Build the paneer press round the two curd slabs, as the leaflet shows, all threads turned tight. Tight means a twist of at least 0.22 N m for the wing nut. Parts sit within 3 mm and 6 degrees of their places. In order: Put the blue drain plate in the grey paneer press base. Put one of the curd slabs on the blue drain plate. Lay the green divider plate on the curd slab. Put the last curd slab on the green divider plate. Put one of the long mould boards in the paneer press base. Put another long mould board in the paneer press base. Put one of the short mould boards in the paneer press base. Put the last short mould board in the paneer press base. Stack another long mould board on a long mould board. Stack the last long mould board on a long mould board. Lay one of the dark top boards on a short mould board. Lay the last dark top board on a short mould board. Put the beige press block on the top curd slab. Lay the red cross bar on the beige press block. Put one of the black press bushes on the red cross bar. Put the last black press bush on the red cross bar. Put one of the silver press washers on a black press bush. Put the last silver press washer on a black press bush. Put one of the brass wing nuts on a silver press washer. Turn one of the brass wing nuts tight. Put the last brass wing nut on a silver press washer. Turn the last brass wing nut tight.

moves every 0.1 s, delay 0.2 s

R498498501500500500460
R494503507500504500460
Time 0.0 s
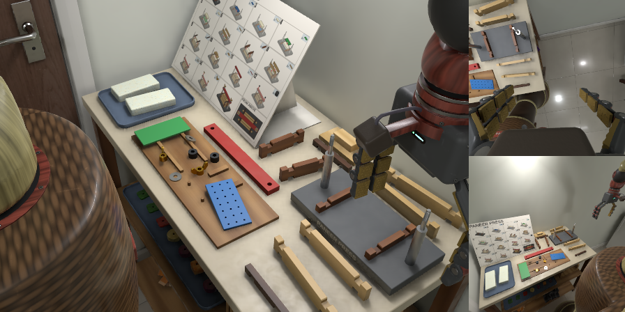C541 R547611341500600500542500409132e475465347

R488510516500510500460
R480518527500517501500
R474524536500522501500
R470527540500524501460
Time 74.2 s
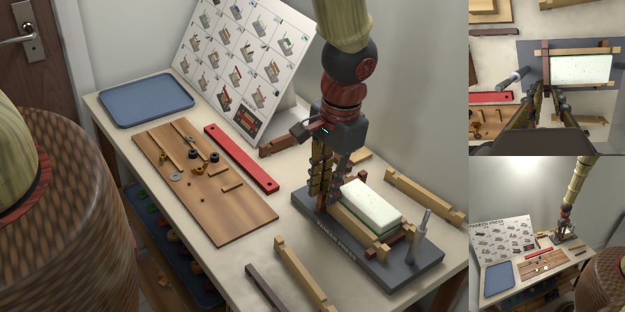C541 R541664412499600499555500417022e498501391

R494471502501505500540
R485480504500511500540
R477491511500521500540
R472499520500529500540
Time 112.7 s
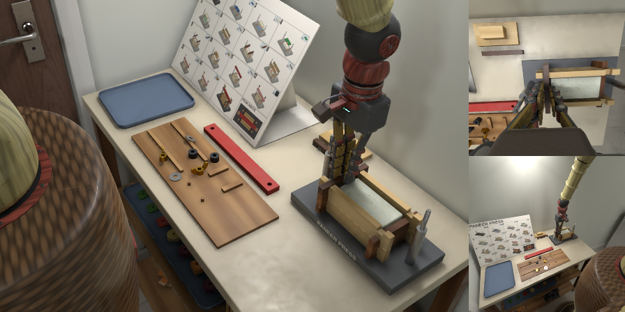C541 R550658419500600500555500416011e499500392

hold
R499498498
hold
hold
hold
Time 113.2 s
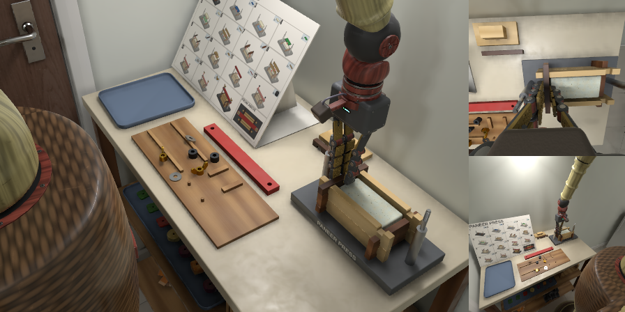C541 R550658418500600500555500416019e499500392

hold
hold
hold
R499498498
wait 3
R500486499500500500540
R500473499500500500540
R500458500500500500540
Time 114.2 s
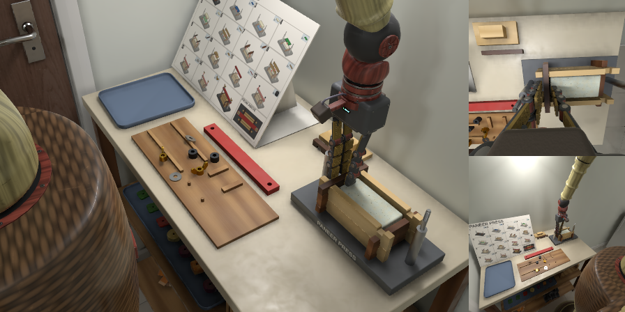C541 R550655418500600500555500416019e498499391

R498452501500500501540
R500453508500500500540
R500463516500500500540
R500479528500500501540
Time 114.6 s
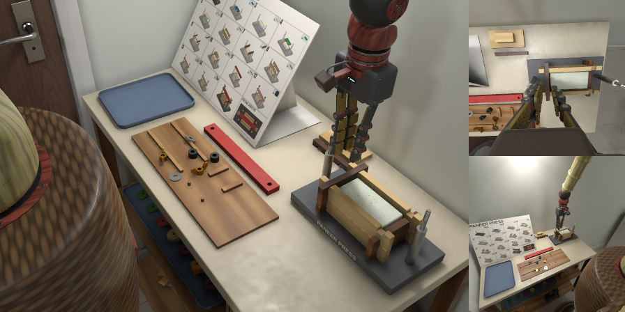C541 R550637421501600500555500416030e491487389

R500495537500500501540
R501511542500500500540
R501521543500500500540
R499529541500500500540
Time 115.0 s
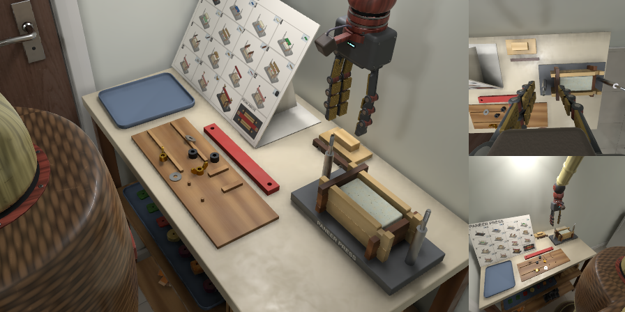C541 R551636434500600500555500416061e490489396

R499533537501500500540
R499538530501500500540
R500542524501500499535
R500543516
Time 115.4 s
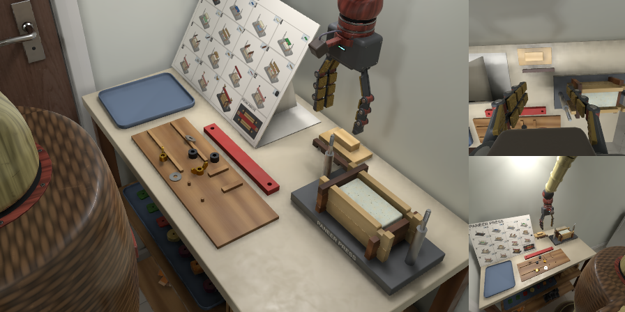C541 R551652452499600499554499416101e494503407

R499539508
R499530502
R499520499
R500508499
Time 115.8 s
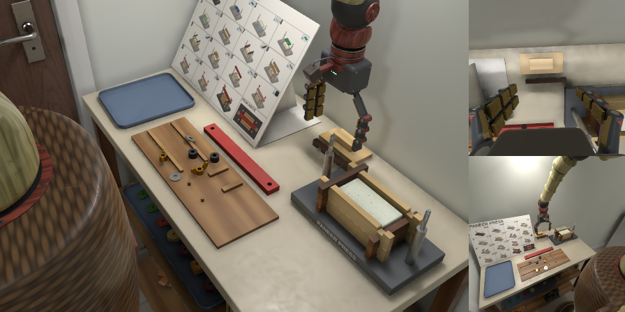C541 R551668456500600499554499416123e497516413

R499501498
hold
hold
R500509499
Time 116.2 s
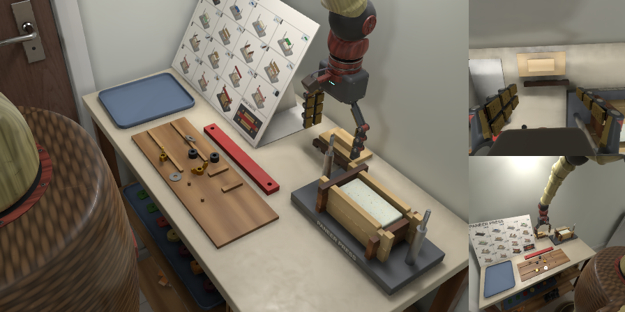C541 R551669455500600499554500416123e498518413

R500518499
R499519499
R501512500
R499507499
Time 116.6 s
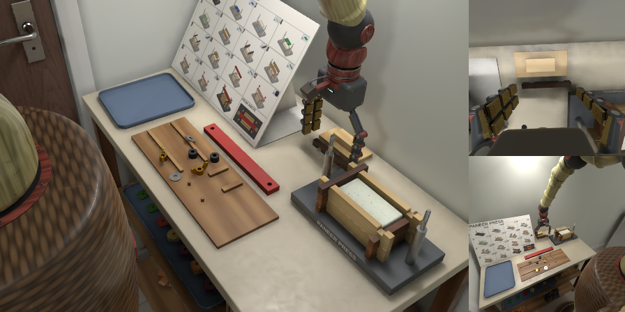C541 R551676456500600499554500416123e499523414

R499506498
R499504499
R500503499
hold
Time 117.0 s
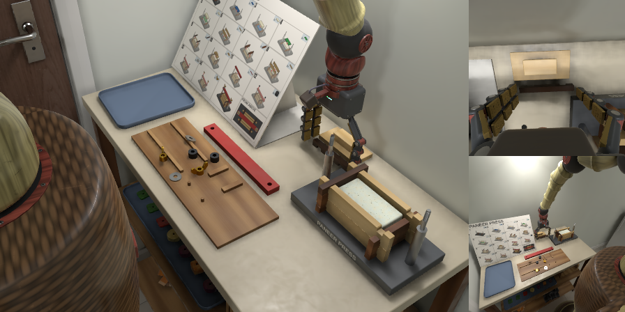C541 R551679456500600499554500416123e500526415

hold
R499498498501500500485
hold
hold
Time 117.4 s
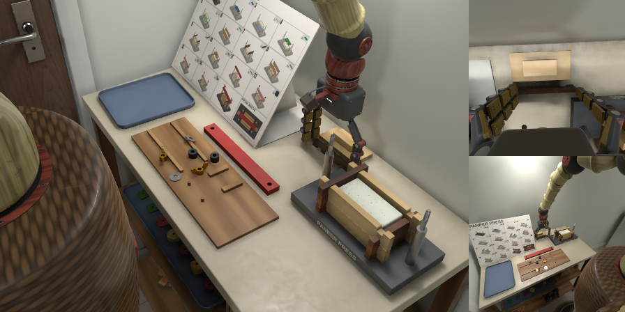C541 R551679455500600500555500416123e500526415

hold
hold
hold
hold
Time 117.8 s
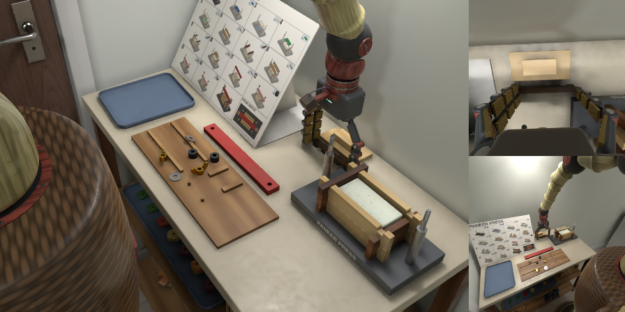C541 R551679455500600500555500416116e500526415

hold
hold
R500498499500500500504
hold
hold
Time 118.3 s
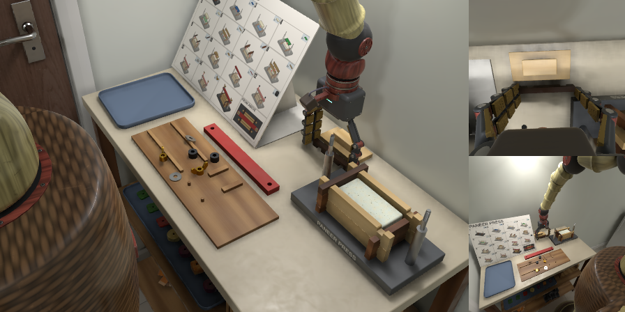C541 R551679455500600500554500416115e500526415

hold
hold
hold
R499484499
R499469497500501500500
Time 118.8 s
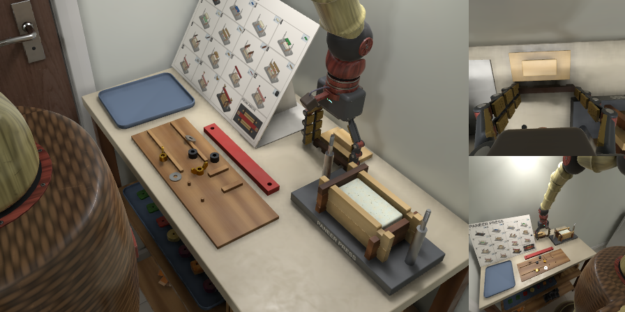C541 R551679456500600500554500416115e500526415

R501453493500504500500
R502447486500509501500
R506446476500516501500
R509453466500523501500
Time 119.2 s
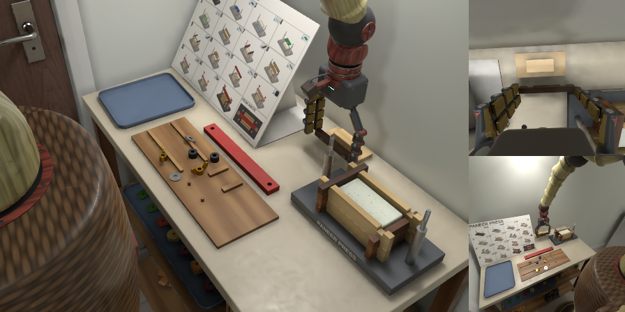C541 R551663453500600501549500413115e497513411

R511465456499530501500
R513475449499535501500
R514486445499538500500
R515493444500538500500
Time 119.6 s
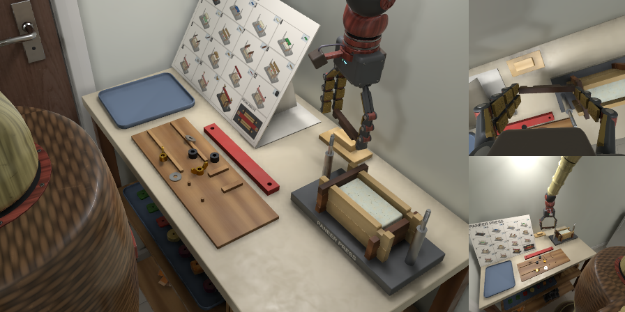C541 R555649440500600501518501402115e496500399

R514498444499538500500
R514498444499538500500
R514499445499538500500
R513499447500537500500
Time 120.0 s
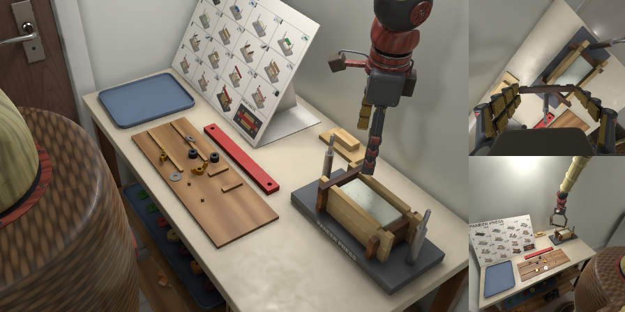C541 R561647417500600501463501407115e500496386

R511501453500532500500
R509504462499526499500
R506510476499516500500
R503513489499507500500
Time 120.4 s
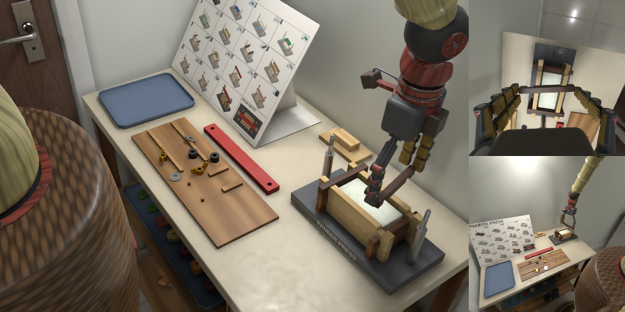C541 R567648395500600501420501439115e503496375

R500509497
R498503500500501499500
hold
hold
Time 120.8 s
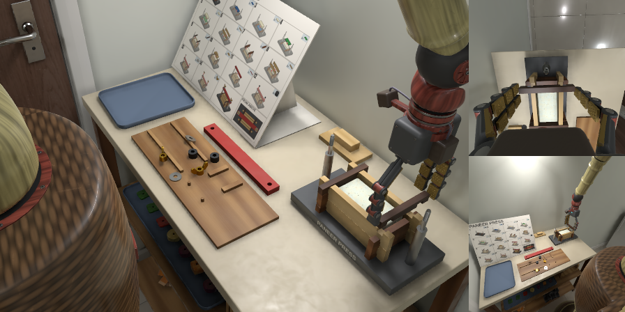C541 R567652392499600500417500445115e505499374

hold
hold
hold
hold
